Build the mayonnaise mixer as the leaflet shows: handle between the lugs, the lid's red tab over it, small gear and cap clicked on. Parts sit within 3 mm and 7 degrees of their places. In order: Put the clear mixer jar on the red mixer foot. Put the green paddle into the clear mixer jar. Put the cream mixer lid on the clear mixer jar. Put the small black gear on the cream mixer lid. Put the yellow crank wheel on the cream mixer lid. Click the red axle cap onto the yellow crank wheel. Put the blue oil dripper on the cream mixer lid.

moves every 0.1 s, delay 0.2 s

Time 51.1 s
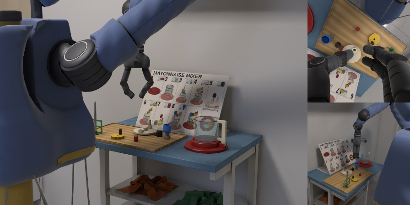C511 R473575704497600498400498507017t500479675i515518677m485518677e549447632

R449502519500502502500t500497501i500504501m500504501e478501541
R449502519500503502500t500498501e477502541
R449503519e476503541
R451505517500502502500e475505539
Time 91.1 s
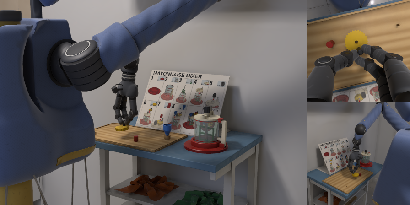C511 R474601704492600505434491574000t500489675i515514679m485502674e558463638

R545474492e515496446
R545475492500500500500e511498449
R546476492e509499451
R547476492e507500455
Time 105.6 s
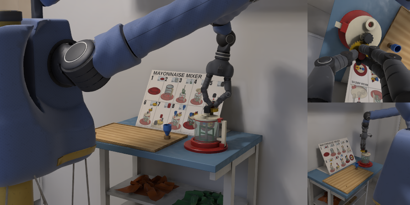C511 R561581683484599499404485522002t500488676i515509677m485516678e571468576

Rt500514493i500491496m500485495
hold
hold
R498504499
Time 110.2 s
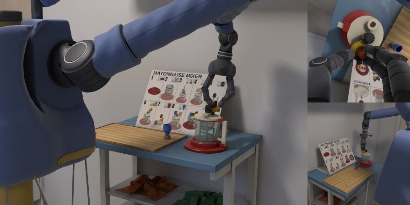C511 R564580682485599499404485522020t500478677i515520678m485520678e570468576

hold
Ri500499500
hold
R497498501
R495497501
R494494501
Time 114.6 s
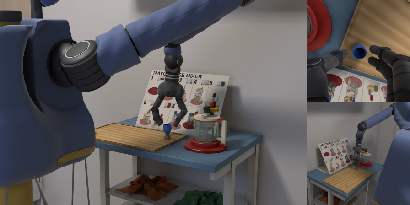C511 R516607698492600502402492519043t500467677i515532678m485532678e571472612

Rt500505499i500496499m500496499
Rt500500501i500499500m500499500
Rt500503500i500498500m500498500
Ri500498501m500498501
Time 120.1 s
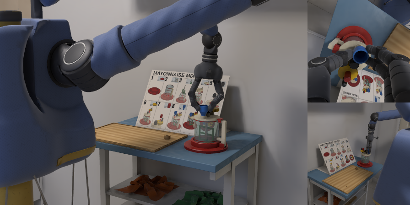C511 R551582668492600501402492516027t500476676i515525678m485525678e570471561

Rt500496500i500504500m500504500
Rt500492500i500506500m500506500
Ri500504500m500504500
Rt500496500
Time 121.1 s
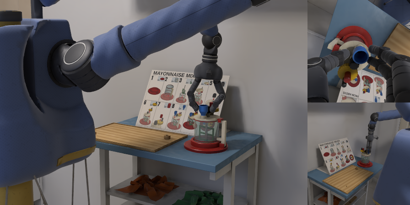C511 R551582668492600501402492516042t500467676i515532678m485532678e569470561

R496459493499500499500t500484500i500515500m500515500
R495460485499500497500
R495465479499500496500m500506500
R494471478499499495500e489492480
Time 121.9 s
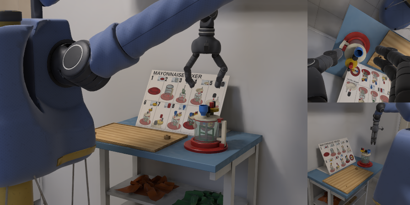C511 R549555657500600501401500516075t500450676i515547678m485548678e561461548

hold
hold
hold
R498498500
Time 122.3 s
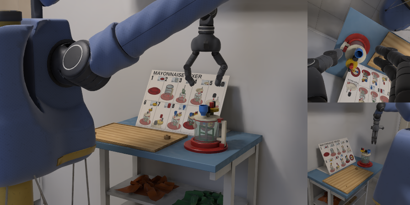C511 R549555657500600500401500516075t500450676i515547678m485548678e561460549

R498498500
R498498500
hold
hold
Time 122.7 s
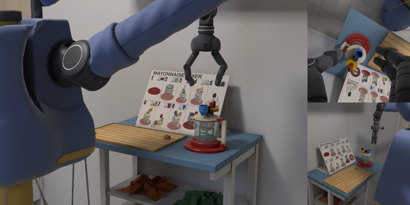C511 R549555657500600500401500516075t500450676i515547678m485548678e560460549

hold
hold
hold
hold
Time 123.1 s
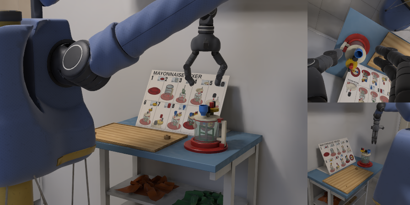C511 R549554657500600500401500516075t500450676i515547678m485548678e560460549

done
